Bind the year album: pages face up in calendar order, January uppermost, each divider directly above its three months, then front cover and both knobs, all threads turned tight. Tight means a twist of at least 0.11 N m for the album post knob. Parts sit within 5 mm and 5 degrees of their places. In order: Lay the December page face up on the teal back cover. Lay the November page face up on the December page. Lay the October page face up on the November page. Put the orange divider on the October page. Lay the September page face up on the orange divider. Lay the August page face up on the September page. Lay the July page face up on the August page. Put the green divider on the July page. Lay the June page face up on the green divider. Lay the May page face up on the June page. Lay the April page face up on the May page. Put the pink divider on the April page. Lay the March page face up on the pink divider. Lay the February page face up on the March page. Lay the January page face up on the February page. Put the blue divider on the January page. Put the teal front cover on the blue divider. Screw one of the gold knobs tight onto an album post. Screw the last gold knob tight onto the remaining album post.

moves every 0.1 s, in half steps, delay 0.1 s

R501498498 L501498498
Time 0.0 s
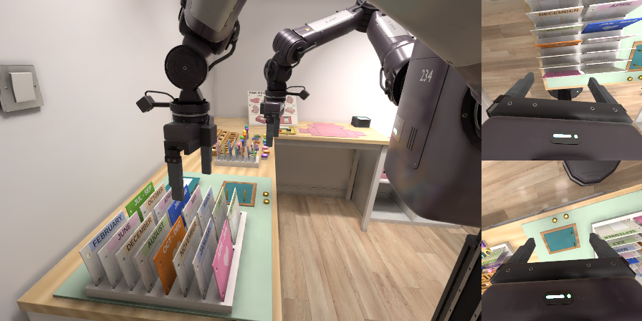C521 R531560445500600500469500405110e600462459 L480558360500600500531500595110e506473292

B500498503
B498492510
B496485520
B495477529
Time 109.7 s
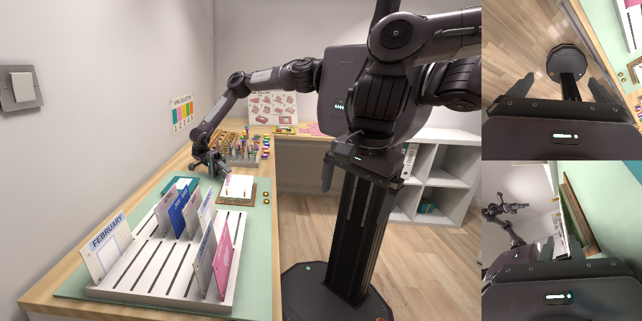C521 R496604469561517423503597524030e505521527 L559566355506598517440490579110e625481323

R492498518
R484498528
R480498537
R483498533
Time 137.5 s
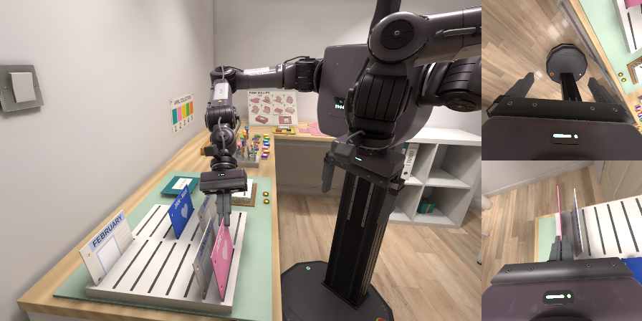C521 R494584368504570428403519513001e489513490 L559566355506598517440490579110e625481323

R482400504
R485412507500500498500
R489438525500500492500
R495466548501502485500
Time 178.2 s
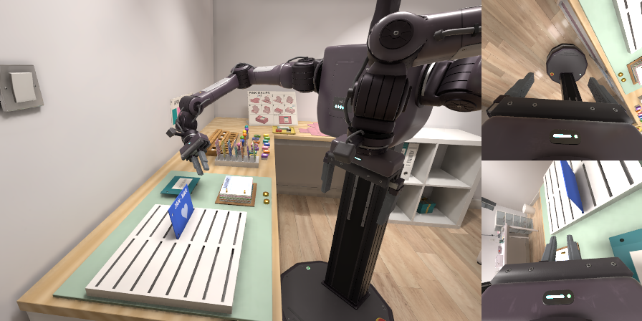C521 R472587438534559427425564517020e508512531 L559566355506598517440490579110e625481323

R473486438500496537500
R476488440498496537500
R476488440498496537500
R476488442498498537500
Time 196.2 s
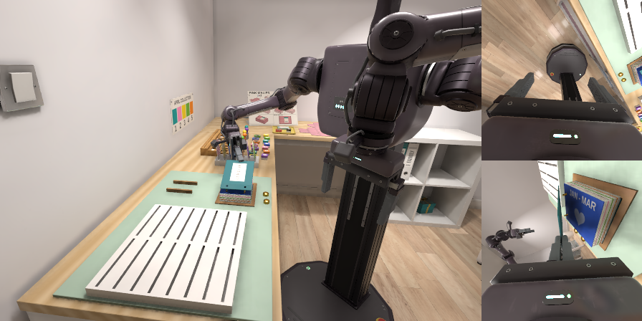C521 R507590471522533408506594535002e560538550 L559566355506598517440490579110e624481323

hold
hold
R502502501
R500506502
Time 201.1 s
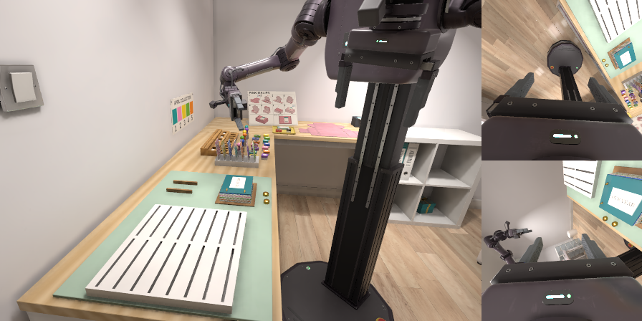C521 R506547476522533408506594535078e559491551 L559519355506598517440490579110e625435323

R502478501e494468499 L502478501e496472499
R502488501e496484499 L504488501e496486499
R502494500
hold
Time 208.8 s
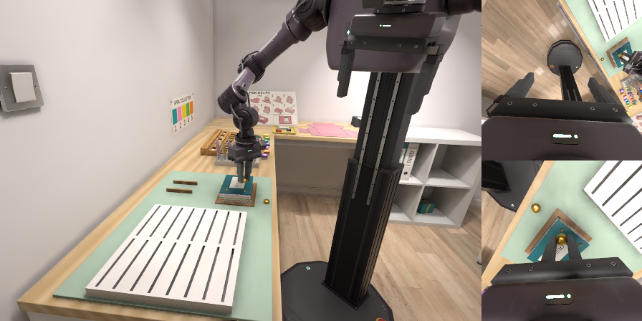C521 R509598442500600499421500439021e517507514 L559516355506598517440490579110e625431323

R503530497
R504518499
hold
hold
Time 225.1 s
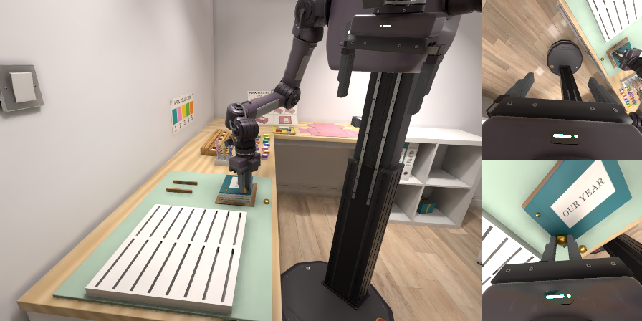C521 R509605441501600500583499555021e558531502 L559516355506598517440490579110e625431323

R502498501500616500500
R502498501500616500500
R502500500500614500500
R502498500500612500500
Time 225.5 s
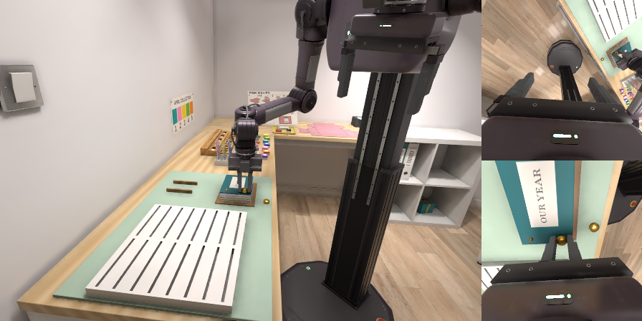C521 R509605441501600499596499471021e571532498 L559516355506598517440490579110e625431323

R502498500500614500500
R502498500500614500500
R502498500500614500500
R502498500500614500500
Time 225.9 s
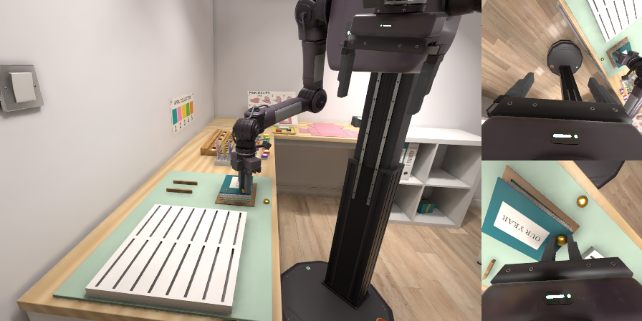C521 R509605441500600499540499408021e578531496 L559516355506598517440490579110e625431323

R502498500500614500500
R502498500500604500500
R502498500500564500500
R502498500500524500500
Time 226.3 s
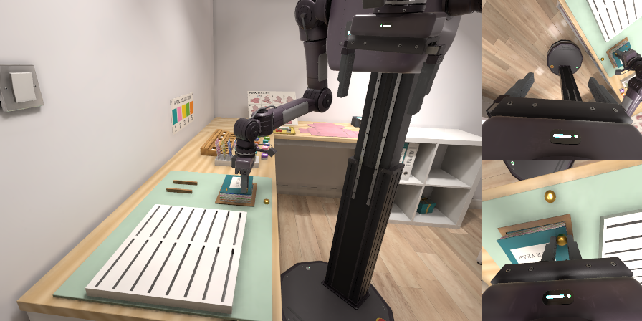C521 R509605441500600500463500407021e581531494 L559516355506598517440490579110e625431323

hold
hold
R502498500500498500510
R502498500500498500507
hold
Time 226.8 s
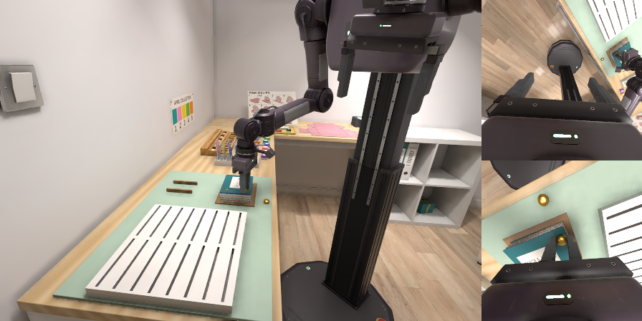C521 R509605441500600500459500409021e581531494 L559516355506598517440490579110e625431323

hold
hold
hold
R500500502500492500500
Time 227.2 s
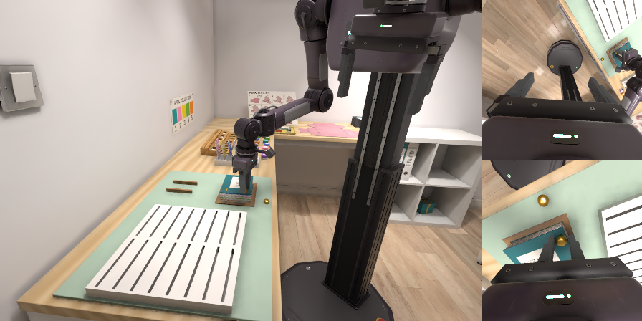C521 R509604441500600500459500409028e581531494 L559516355506598517440490579110e625431323

R500500502500452500500
R499500502500410500500
R500498502500390500500
R500498502498388500500
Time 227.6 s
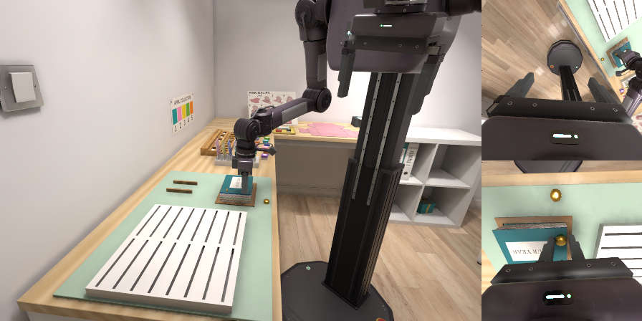C521 R509604440500600500515500401028e579531495 L559516355506598517440490579110e625431323

R500500502498388500500
R502500501500388500500e463502510
R500498502500388500500
R500500502500388500500
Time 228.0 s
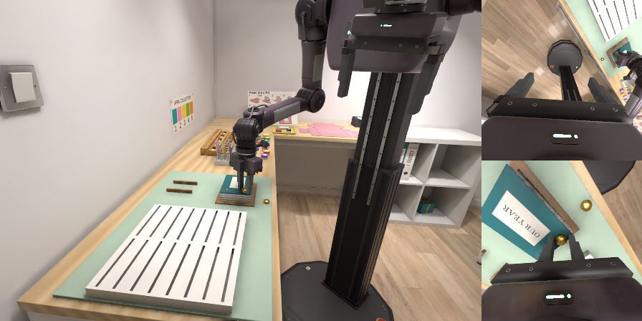C521 R509604441500600499585500447028e572531498 L559516355506598517440490579110e625431323

R502500501500388500500
R502498501500388500500
R502498500500388500500
R502500501500388500500
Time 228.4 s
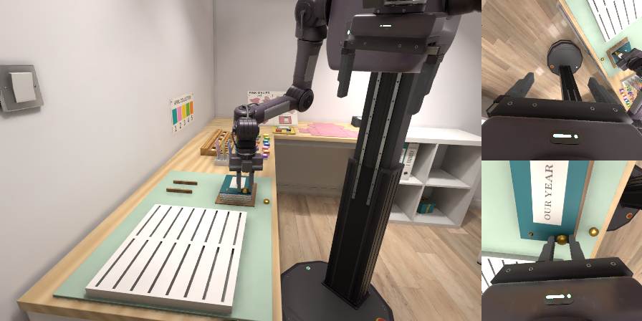C521 R509604440500600500595500530028e561531502 L559516355506598517440490579110e625431323

R500500502500388500500
R500500502500390498500
R500500502500390498500e432478518
R502500501500388500500
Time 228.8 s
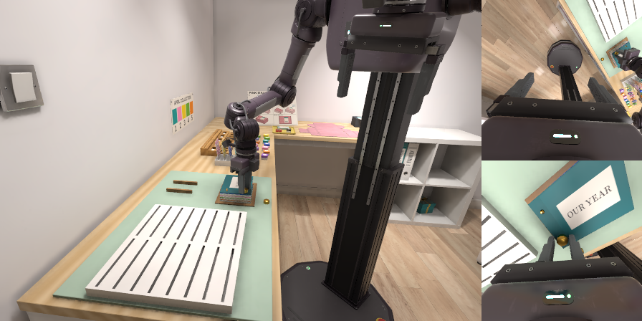C521 R509605441501600500540500592028e545526508 L559516355506598517440490579110e625431323

R502500501500388500500
R500498502498388500500e445474511
R500498500498388500500
R502498500500388500500
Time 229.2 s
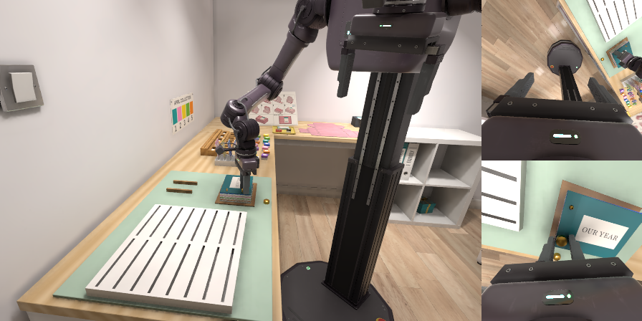C521 R509605441500600500456500590028e532520512 L559516355506598517440490579110e625431323

R502498501500388500500e459476499
R502498501500388500500
R502498500500386500500
R500498500500394500472
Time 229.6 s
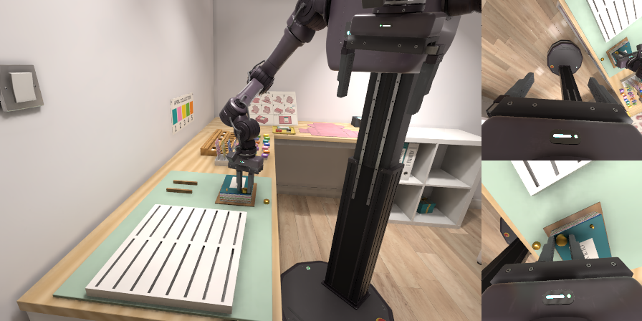C521 R509605441500600501403500526028e523514512 L559516355506598517440490579110e625431323

R500498500500436500500
R502500501500478500500
hold
hold
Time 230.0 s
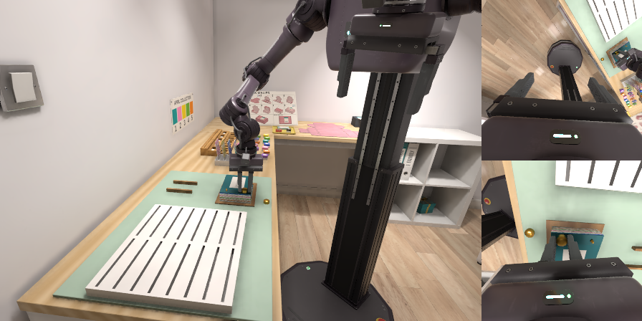C521 R509605441500600500400500497022e521512512 L559516355506598517440490579110e625431323

hold
R500500502500508500500
R500500502500548500500e518514500
R500498502500592500500
R502498501498612500500
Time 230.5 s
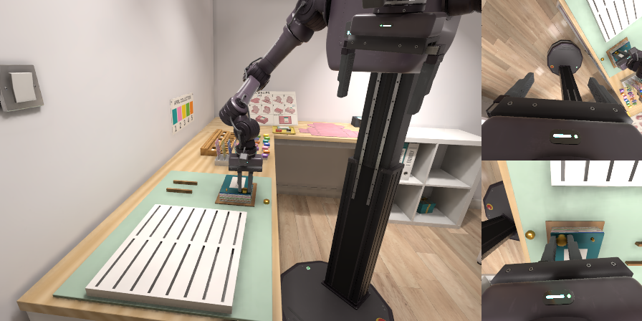C521 R509605441500600500402500522022e524514512 L559516355506598517440490579110e625431323

R502498501500614500500e538528497
R502498501500614500500
R502498500500614500500
R502498500500614500500e548530487
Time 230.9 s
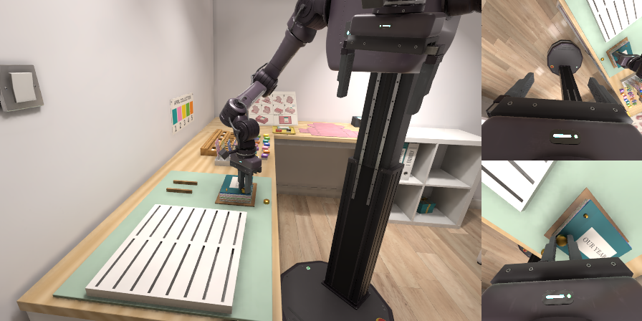C521 R509605441500600500454500589022e533520512 L559516355506598517440490579110e625431323

R502498500500614500500
R502498500500614500500e557530481
R502498500500614500500
R504498499500614500500e566528473
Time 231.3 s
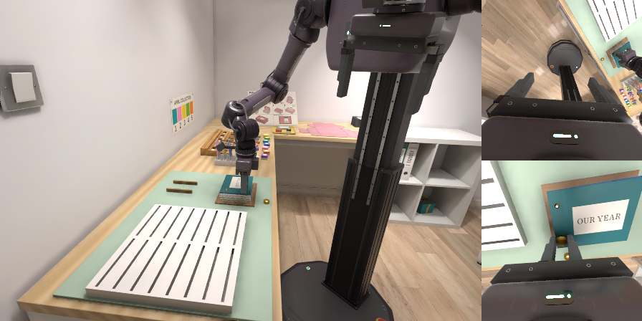C521 R509605441501600500538500593022e546526508 L559516355506598517440490579110e625431323

R502498500500614500500
R502498500498614500500
R501498498498614500500
R501498498500614500500
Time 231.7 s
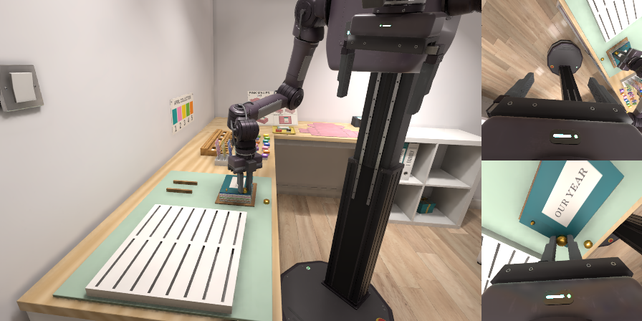C521 R509605441500600499595500531022e561531503 L559516355506598517440490579110e625431323

R501498498500614500500
R501498498500614500500
R501498498498612500500
R501498498498612500500
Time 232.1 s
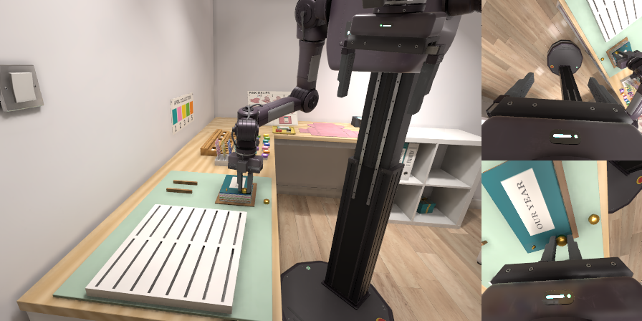C521 R509605441500600500585500447022e572531498 L559516355506598517440490579110e625431323

R500498498498614500500
R500498498498614500500
R500498500498614500500
R500498500498612500500
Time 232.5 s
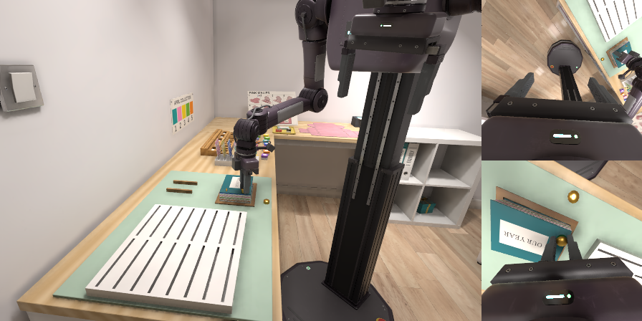C521 R509605441500600500514500401022e579531496 L559516355506598517440490579110e625431323

R500498500500604500500
R500498500500566500500
hold
R500498500498502500500
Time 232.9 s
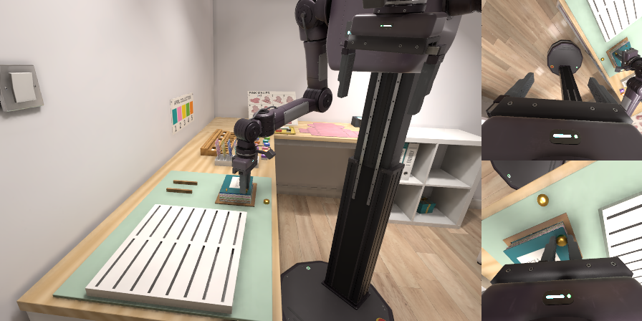C521 R509605441500600500454500411022e581531494 L559516355506598517440490579110e625431323

hold
hold
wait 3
R500500500
hold
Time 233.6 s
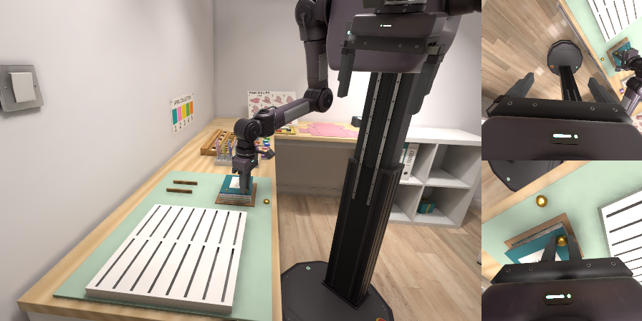C521 R509605441500600500454500411022e581531494 L559516355506598517440490579110e625431323

hold
R500500500500500500510
R500500500500500500506
hold
hold
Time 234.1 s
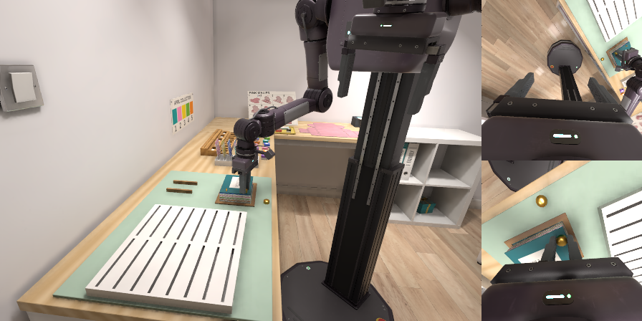C521 R509605441500600500454500411031e580531494 L559516355506598517440490579110e624431323

hold
hold
R503498503500474500500
R503498503500428500500
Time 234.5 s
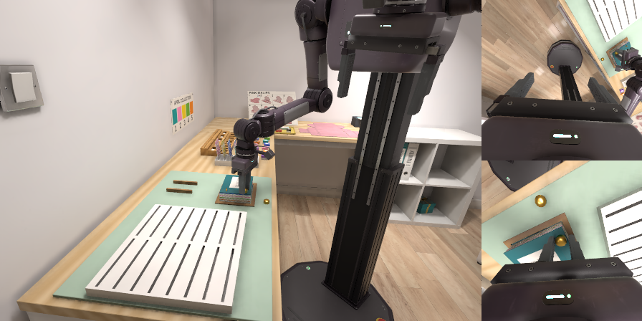C521 R509605440500600500461500408028e580531494 L559516355506598517440490579110e625431323

R500500502500398500500
R500500502500388500500
R500500502500388500500
R500500502500388500500
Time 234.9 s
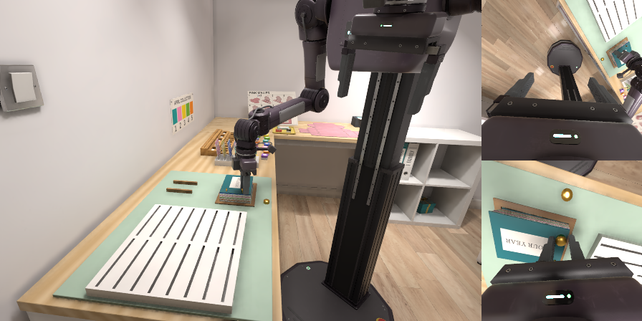C521 R509605440500600500541500409028e577531497 L559516355506598517440490579110e625431323

R500498502500388498500
R500498502500388498500e460504505
R500500502500388500500
R502500501500388500500
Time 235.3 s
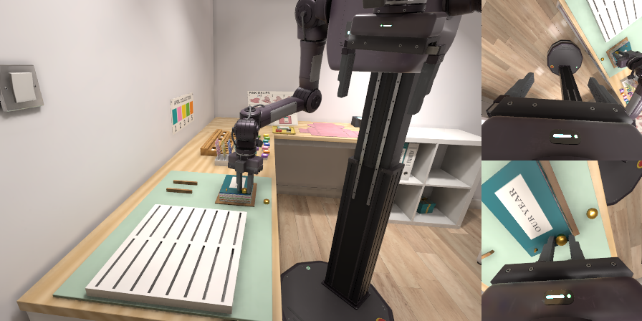C521 R509605441500600500596500472028e568531499 L559516355506598517440490579110e625431323

R502500501500388500500
R500500502500388500500
R500498502500388498500
R502498501500388498500
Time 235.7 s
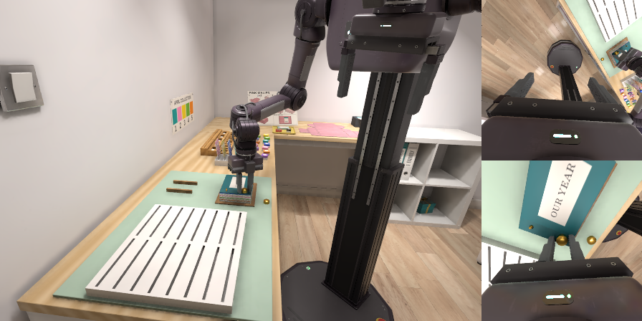C521 R509605441500600500584500555028e554529505 L559516355506598517440490579110e625431323

R502500501500388500500
R500500502500388500500e433476520
R500500502500414500472
R502498501500460500500
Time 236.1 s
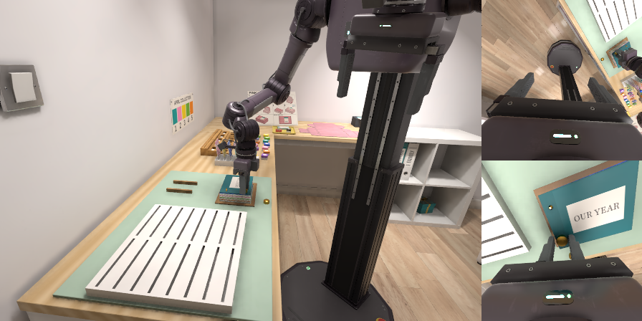C521 R509605441500600501521499598028e541524510 L559516355506598517440490579110e625431323

hold
hold
hold
hold
R502498500500526500500
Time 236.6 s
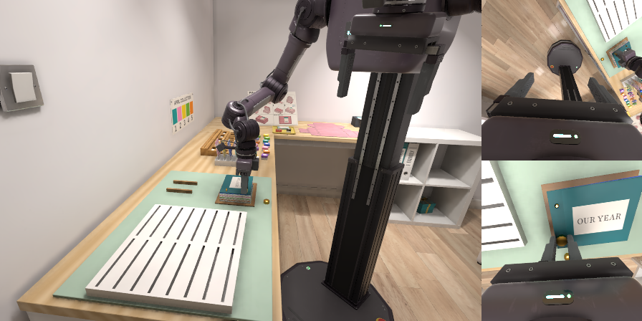C521 R509605441500600501517499599021e540524510 L559516355506598517440490579110e625431323

R502498500500572500500
R502498500498604500500e560526476
R502498500498614500500
R502498500500616500500
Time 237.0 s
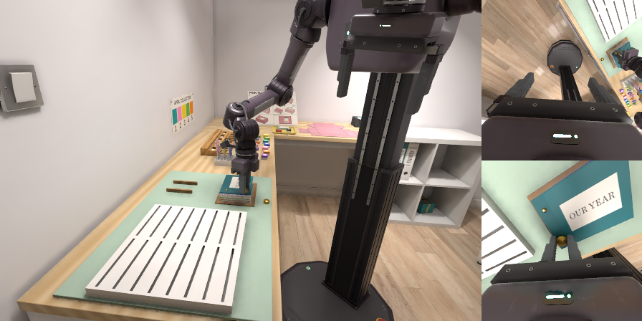C521 R509605441500600500568500573021e551529506 L559516355506598517440490579110e625431323

R502498500500614500500
R502498500498614500500
R502498500498614500500
R502498500500614500500
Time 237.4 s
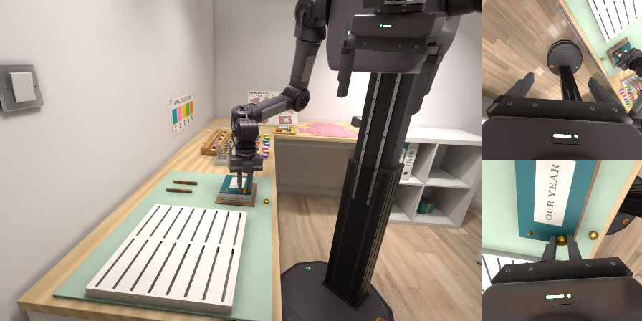C521 R509605441500600500600500495021e566531500 L559516355506598517440490579110e625431323

R502498500500614500500
R502498500500614500500
R502498500498612500500
R500498500498614500500
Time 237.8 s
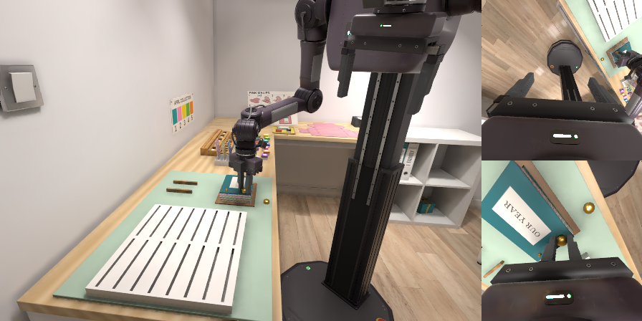C521 R509605441500600500561500420021e575531497 L559516355506598517440490579110e625431323

R500498500500614500500
R500498500500614500500
R502498500498614500500
R502498500500612500500
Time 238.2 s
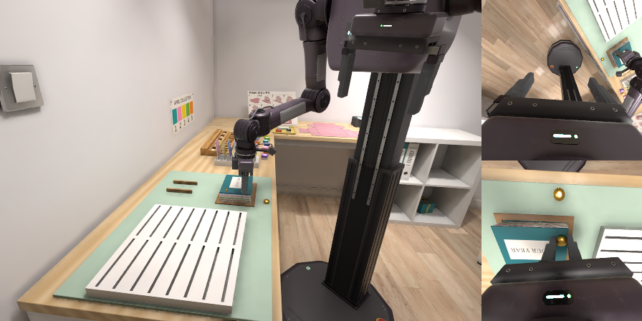C521 R509605441500600500478500402021e580531494 L559516355506598517440490579110e625431323

R502498500500612500500
R500498500498614500500
R500498500498614500500
R500498500500616502500
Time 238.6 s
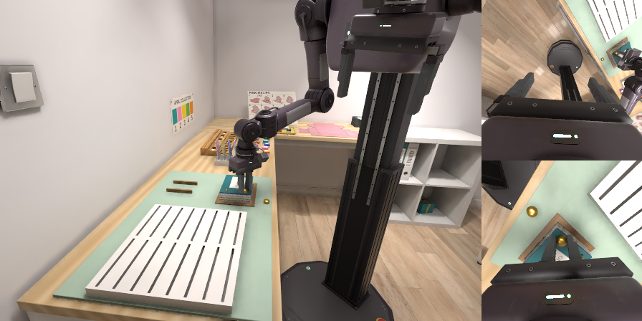C521 R509605441500600499412500453022e582531490 L559516355506598517440490579110e625431323

R500498500500616502500
R500498502500614500500
R500498502500614500500e495502468
R502498501502590500500
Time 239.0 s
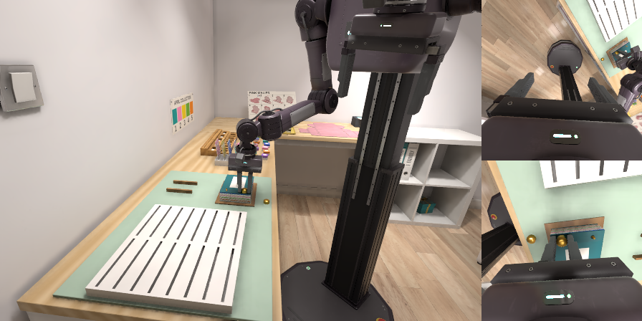C521 R509605441500600500407500537023e583531483 L559516355506598517440490579110e625431323

R503500503502544500500
hold
hold
R502500501500498500516
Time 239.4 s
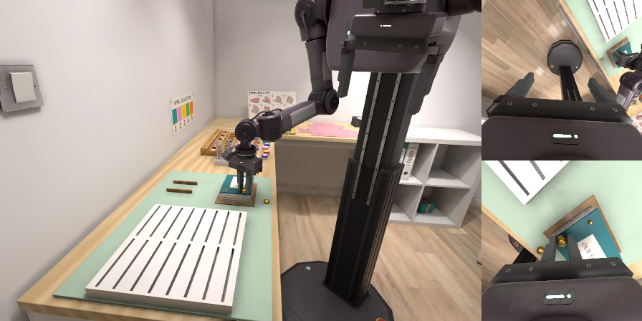C521 R509605441500600501423499563022e582532482 L559516355506598517440490579110e625431323

hold
hold
hold
hold
hold
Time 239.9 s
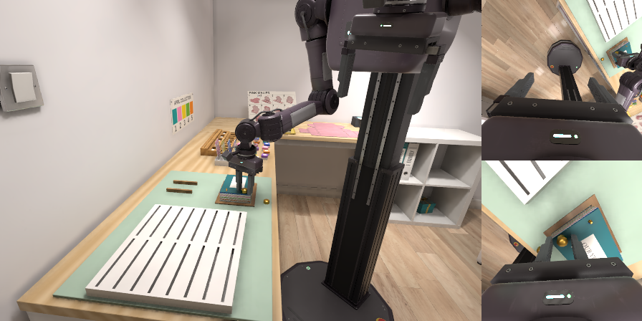C521 R509605441500600501422499563038e582532482 L559516355506598517440490579110e625431323

hold
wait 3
R501498504
hold
R501500504
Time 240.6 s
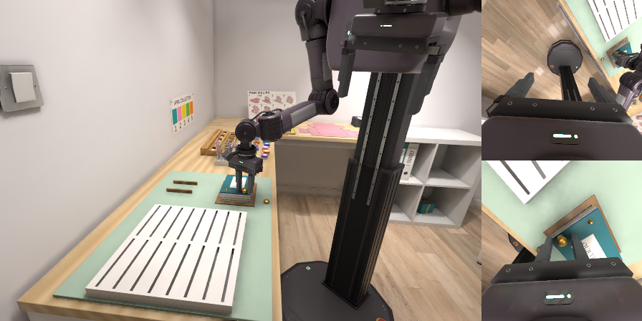C521 R509605441500600501422499563038e582532482 L559516355506598517440490579110e625431323

hold
hold
R502490501500488500500
R502480501500470500500
R502476501498444500500
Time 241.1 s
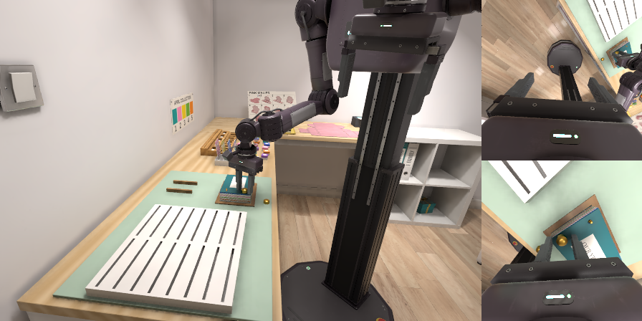C521 R509604441500600501418499557038e581532485 L559516355506598517440490579110e625431323

R505476503498422500500
R515482503500406500500
R525490502500396500500
R529494501500392500500
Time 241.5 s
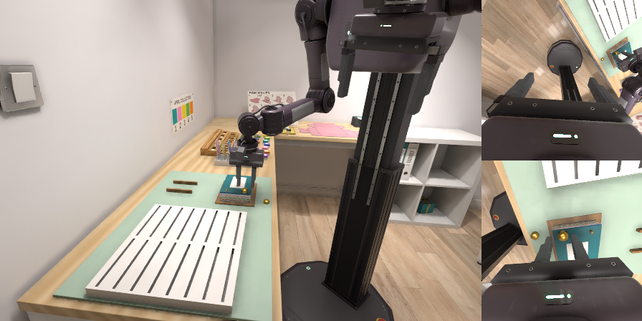C521 R511600441499600500400499498038e583530493 L559516355506598517440490579110e625431323

R533496501500388500500
R533500501500386498500
R533504501500388498500
R529508501500390500500
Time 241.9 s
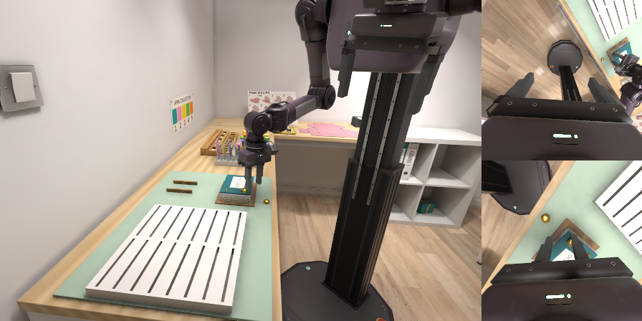C521 R518599441500600500436500423038e586528500 L559516355506598517440490579110e625431323

R529512500500394500500
R531516501500400498500
R529516501500408498500
R527514502500432500500
